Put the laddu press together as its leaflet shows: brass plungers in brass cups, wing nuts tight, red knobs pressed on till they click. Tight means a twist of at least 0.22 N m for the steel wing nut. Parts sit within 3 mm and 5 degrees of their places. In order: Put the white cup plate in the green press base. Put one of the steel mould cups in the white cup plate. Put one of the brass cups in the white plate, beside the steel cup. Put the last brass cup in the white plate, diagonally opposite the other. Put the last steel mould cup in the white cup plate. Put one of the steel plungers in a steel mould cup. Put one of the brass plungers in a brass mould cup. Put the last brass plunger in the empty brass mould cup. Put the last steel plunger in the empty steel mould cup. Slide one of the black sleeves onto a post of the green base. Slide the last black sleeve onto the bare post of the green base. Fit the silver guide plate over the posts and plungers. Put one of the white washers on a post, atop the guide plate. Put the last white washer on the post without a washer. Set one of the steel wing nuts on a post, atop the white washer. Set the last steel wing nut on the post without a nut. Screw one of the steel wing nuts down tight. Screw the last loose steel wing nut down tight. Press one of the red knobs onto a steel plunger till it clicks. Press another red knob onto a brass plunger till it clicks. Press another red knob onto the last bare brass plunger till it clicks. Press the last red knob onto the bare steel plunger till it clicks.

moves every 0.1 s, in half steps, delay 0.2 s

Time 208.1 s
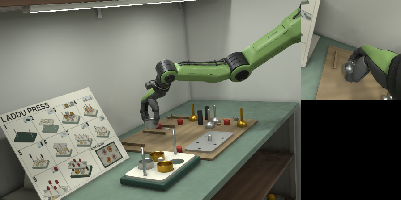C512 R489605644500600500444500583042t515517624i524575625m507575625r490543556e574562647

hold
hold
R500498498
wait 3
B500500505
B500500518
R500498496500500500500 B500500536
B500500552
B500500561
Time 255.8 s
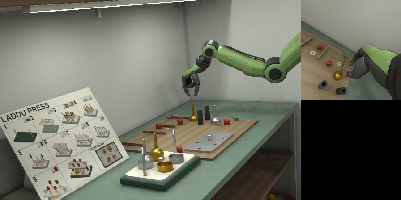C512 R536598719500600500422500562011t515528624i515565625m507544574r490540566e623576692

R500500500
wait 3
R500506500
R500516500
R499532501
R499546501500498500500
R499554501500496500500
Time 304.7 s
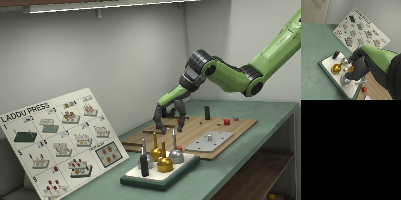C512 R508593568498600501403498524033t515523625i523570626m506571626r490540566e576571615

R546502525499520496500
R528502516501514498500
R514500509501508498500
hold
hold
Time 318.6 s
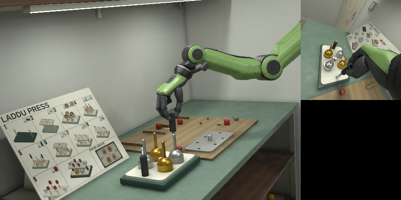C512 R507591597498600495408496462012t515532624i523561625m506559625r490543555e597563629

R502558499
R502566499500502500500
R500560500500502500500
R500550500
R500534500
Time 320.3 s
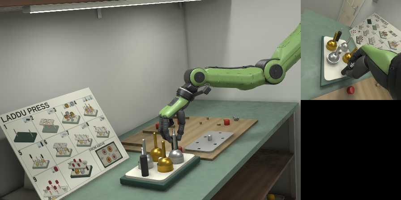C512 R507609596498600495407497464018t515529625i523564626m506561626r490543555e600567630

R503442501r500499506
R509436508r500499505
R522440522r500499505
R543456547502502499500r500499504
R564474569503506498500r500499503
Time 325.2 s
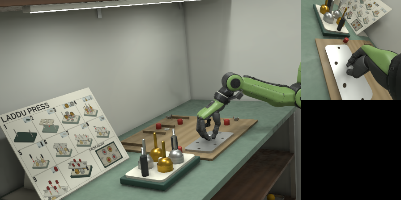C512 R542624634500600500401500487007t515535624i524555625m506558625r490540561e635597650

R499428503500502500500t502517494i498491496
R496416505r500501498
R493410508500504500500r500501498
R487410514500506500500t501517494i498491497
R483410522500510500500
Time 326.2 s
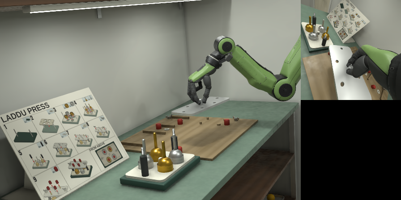C512 R537589640500600500400500496006t516535624i524555626m506558625r490542556e615586654

R445472572502526499500
R445478572501524502500
R443484573501522502500
R444488574501520502500
R446490573501518502500
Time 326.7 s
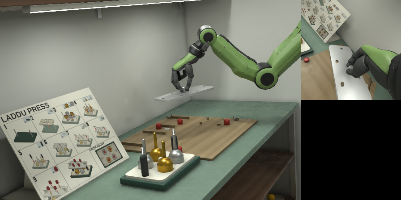C512 R522579659501600500402501522006t516535624i524555625m506558625r489543556e603575664

R448492570501516502500
R455494561501512502500
R464496549501508502500
R473496537501506502500
R482496524501504502500
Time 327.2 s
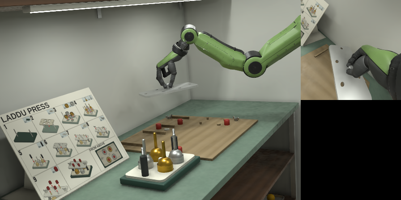C512 R507578677501600500407501537006t516535624i524555625m506558625r489543556e595563671

R490494515
R496494509
hold
Rt499516494
hold
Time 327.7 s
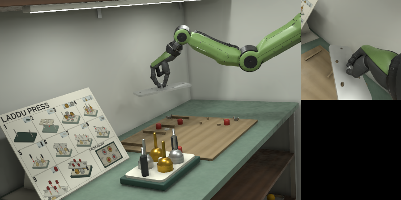C512 R502578683500600500408500540006t516535624i524555625m506558625r489543556e592558673

hold
hold
hold
hold
R505494497
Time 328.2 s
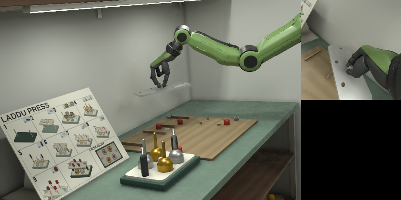C512 R502578684500600500408500540006t515535624i524555625m506558625r489543556e592559673

hold
hold
hold
hold
B500500508
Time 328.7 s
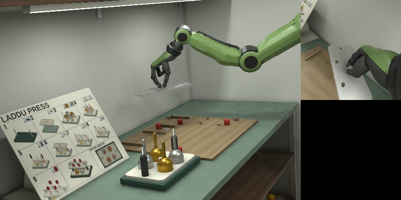C512 R503578683500600500408500540006t515535624i524555625m506558625r489543556e593559673

B500500522
R500494496 B500500539
R499494494500500500500 B500500553
B500500563
R503496497 B500500569
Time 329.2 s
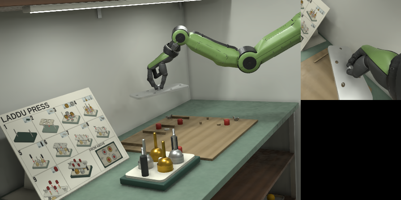C512 R498578669500600500405500532006t515535624i524555625m506558625r489543556e589559668

B500500573
B500500572
B500500566
B500500557
R502494502 B500500546
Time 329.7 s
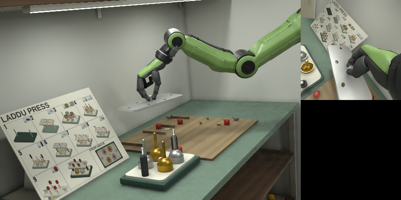C512 R490578619500600500400500508006t515535624i524555625m506558625r489543556e579559641

B500500531
R502494504 B500500515
R500494506
hold
hold
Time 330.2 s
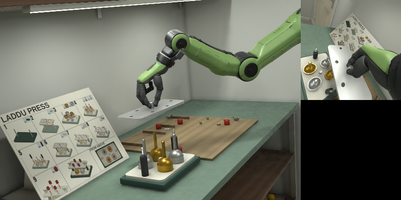C512 R491578595500600500400500495006t515535624i524555625m506558625r489543556e577559626

hold
hold
R502498500
R502510502e500514500
R502528502e498532500
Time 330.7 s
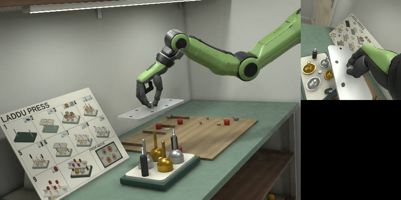C512 R491578596500600500400500496006t515535624i524555625m506558625r489543556e577559626

R502540500e500544500
R500542500e500544500
R502538500e500542500
R504526502e498532500
R502508500
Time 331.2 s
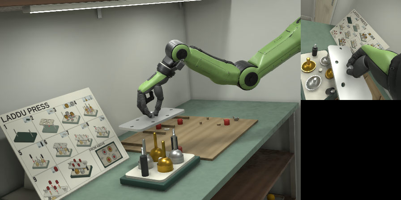C512 R491586596500600500400500496006t515535624i524555625m506558625r489543556e577567626

hold
R502494500
hold
hold
R502488500t500515495m499490495
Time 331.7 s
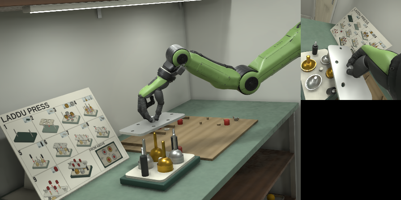C512 R491590596500600500400500496006t515535624i524555625m506558625r489543556e577571626

R502482498
R503470488500496502500
R508466473500490502500
R512468451500484504500
R515478433498480504500
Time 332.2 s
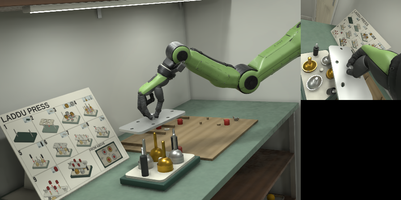C512 R491587594500600500400500494006t515535624i524555625m505558625r489543556e576570625

R516492423498478504500
R515506427498480504500
R510522447498486504500
R506532471498492502500
R505528490
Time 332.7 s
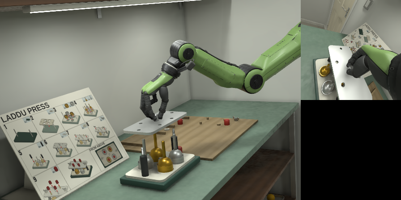C512 R494585579497600499403497478006t515535624i524554625m505558625r489543556e578569617

R504516498
R502504500
hold
hold
hold
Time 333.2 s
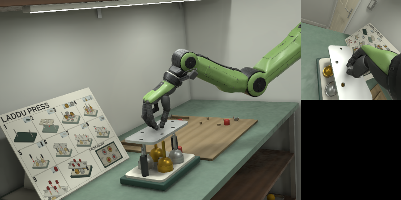C512 R495591575496600498403496474006t515535624i523554625m505558625r489543556e580572615

hold
hold
hold
hold
R500494500
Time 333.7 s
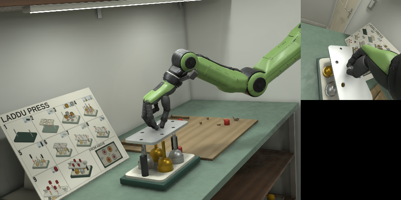C512 R495591575496600498403496474006t515535624i523554625m505558625r489543556e580572615

hold
hold
R502496500
hold
hold
hold
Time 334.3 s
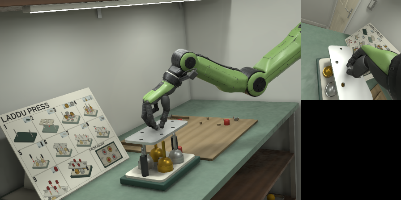C512 R495591575496600498403496474006t515535624i523554625m505558625r489543556e580571615

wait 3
R504498498
R504502498
R504506498498500500500
R504506498
R504506498
R502504500
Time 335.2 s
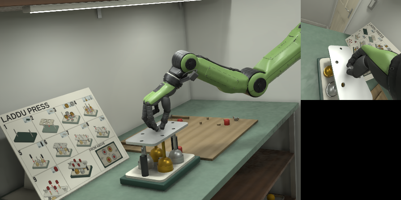C512 R495592574496600498403496474006t515535624i523554625m505558625r489543556e580572615

R502506500
R502506500
R502506500
R502508502
R500508500
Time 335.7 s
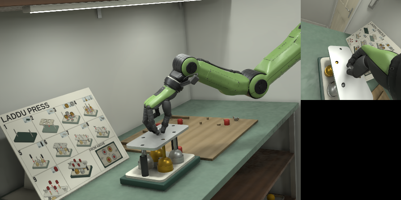C512 R495595574496600497403495474006t514535624i523554625m505558625r489543556e581573615

R502506500500502500500
R502504500
R502506502
R502508502
R502506500
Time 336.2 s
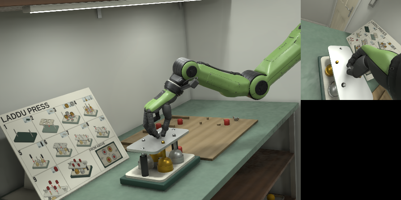C512 R495598574496600497403496475006t514535624i523554625m505558625r489543556e581574616

R502506500
R502506500
R502506500500500500500
R502506500
hold
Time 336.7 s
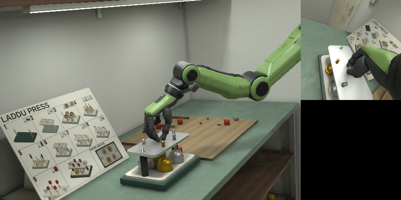C512 R495601574496600497403496475006t514535624i523554625m505558625r489543556e582576616

R502500500
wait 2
Rt500509497i499496498m500494497
R502496500t500501500i500499500m500499500
R502494500t500499500i500501500m500501500
R502490498t500497500i500502500m500502500
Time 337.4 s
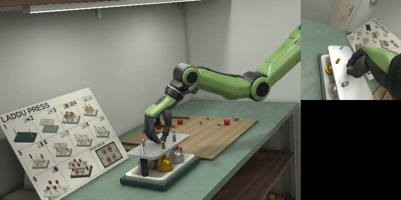C512 R495602574496600497403496475006t514535624i524555625m505558625r489543556e582576616

R502484500t500496500i500503500m500503500
R502476500t500493500i500510500m500507500r500499502
R500460500i500510500m501508499r500499505
R500450500502498498500t501497500m501505500r500499505
R500462500504498496500m501501500r501499505
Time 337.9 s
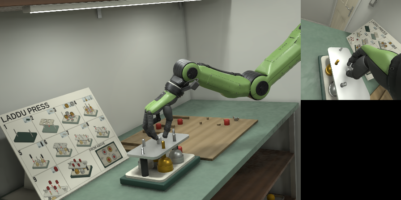C512 R495598574496600497403496475020t514528624i524562625m505565625r489542557e582575616

R500480498506498494500r501499505
R500494500r500499504
R500496500502498498500
hold
Rr500500501
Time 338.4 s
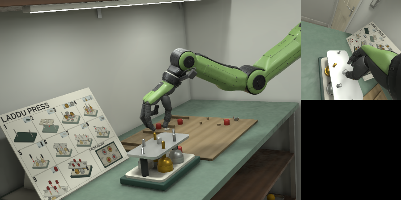C512 R495591574500600500404500473025t515526624i524567625m506567625r490541565e579569614

hold
hold
R500502498
R498504498
hold
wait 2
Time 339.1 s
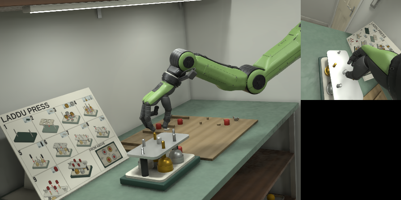C512 R495592574500600500404500473025t515526624i524567625m506567625r490541566e579569614

Rt500499500i500502500m500499500
Rt500491501i499512502m499493496
Rt500477502i497525502m499481478
Rt500468499i495530499m499480463
Rt500472497i494525496m499488461
Rm501495477
Ri496506498m501497491
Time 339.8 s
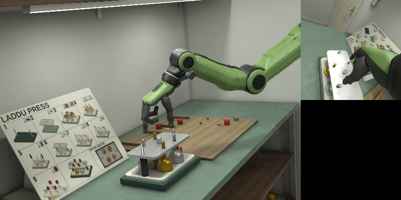C512 R495592574500600500404500473056t515499625i520596627m505546594r490541566e579569614

Rm501499494
Ri499500500
hold
B500500494
B500500482
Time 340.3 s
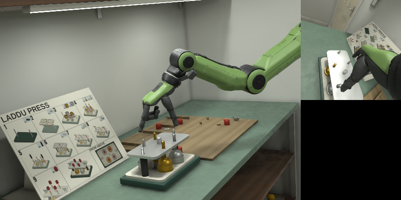C512 R495592574500600500404500473071t515488623i515606624m506543575r490541566e579569614

R500500502 B500500466
B500500452
R500500504 B500500440
R500498502 B500500432
R500498502500502500500 B500500427
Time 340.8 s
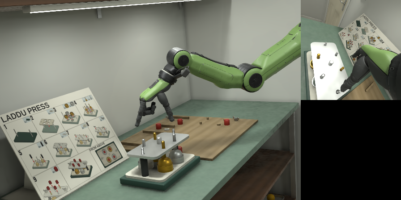C512 R492592595500600500401500484071t515488623i515606624m506543574r490541566e579569623

B500500425
B500500425
B500500429
B500500436
B500500445
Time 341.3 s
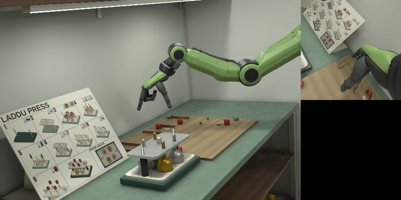C512 R494592648500600500401500511071t515488623i515606624m506543574r490541566e585569651

B500500457
R501500497 B500500470
B500500485
R499500496500498500500
R498500497
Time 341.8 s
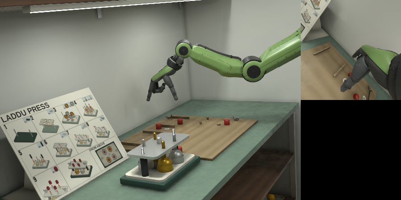C512 R502592679500600500404500527071t515488623i515606624m506543574r490541566e594569669

hold
R501500502500500500500
hold
hold
hold
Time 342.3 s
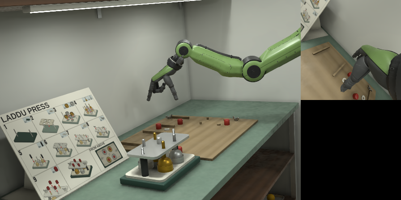C512 R502592679500600500404500527071t515488623i515606624m506543574r490541566e594569670

R503498508500502500500t500510502i499495502
R508498519500506500500t501516501i500488502
R517500537500512500500t500515498i500489501
R524500554500518500500t500510493i500488495
R532502573500524500500t500510487i500489490
R539502590500530500500t501510485i501487483
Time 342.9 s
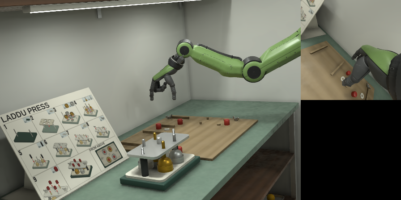C512 R503591683500600500405500531050t515503624i515594626m506543574r490541566e595570672

R544508604500534500500t501512489i501489487
R547514611500538500500t500505494i501490493
R548528608499538498500t500502498i500497498
R542542598499534498500
R532562573500524500500t500504499i500497499m500500499r500500499
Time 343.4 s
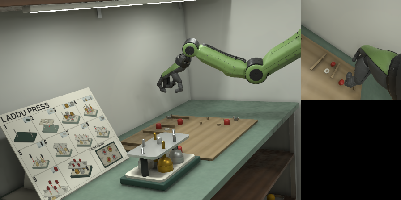C512 R513593707499600500417499556024t516519607i516574608m506543574r490541566e602574685

R523576550502516499500t500501500i500499500m500501500r500499500
R513576525t500503500i500496500m500500499r500500499
R507566510t501501501i500500501m500500501r500500501
R504546502t500502500i500497500m500499500r501500500
R503528500501498502500t500501500i500501500m500500501r500500501
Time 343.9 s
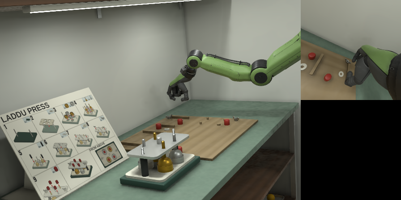C512 R521609724500600500430500571021t516521606i517571607m506544574r490540566e609578693

R500512500i500501500
R499504498t500499500
hold
hold
hold
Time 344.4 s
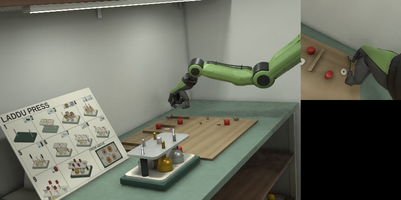C512 R521616724500600500429500571019t516523606i517571607m506544575r490540566e611581693

hold
hold
R501498502
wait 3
R502504499
R502510499
R500522500500498500500
R499532498501496502500
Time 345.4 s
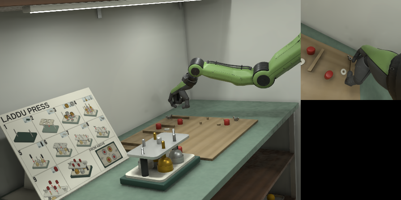C512 R521616724500600500429500571020t516522606i517571607m506544575r490540566e611581693

R499540498501496502500
R502546499501496502500
R500542500501496502500
R500536500500496500500
R500524500
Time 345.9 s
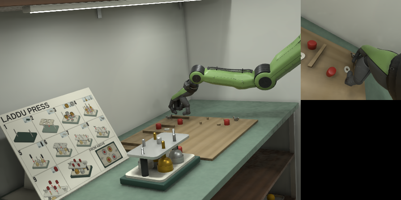C512 R521625724499600501427499569020t516522606i517571607m506544575r490540566e612583692

R500514500
hold
hold
hold
R499504498501498502500
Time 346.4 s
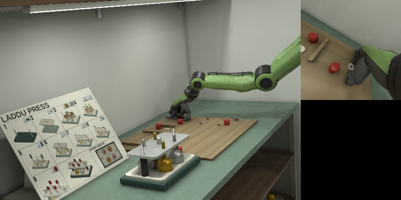C512 R521631724499600501426499567020t516522606i517571607m506544575r490540566e612584691

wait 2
R500504500
Rt501500501
hold
Rt501504501i500496501
Rt501505500
Ri501495500
R500504500i501495500
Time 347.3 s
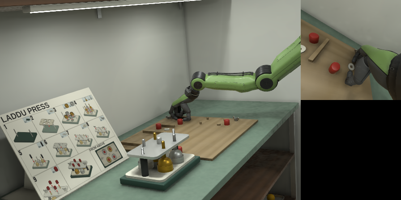C512 R521631724498600501426498567019t516523606i517570608m506544575r490540566e613584691

Ri500495500
R500502500t500502500i500495500
Rt500503500i500495500
Rt501504500i501495500
Rt500501499i500499499m500500499r500500499
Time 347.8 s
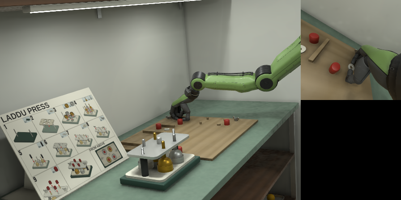C512 R521631724498600501426498567010t517528606i518563607m506544575r490540566e613584691

Rt501503498i501497498m500500497r500500497
Rt501504498
Ri501495499m500500497r500500497
Ri500494498m500500497r500500497
R500502500m500500497
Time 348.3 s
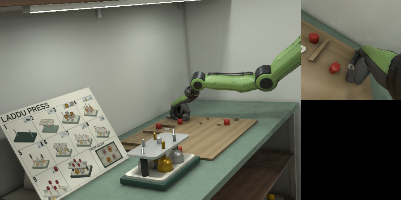C512 R521631724498600501426498567008t517529606i518563608m506544572r490540564e613584691

Rm500500497r500500497
R500500500
R500494500t500503498i501494498m500500497r500501497
R501486502
R501470502500502500500m500500497r500501498
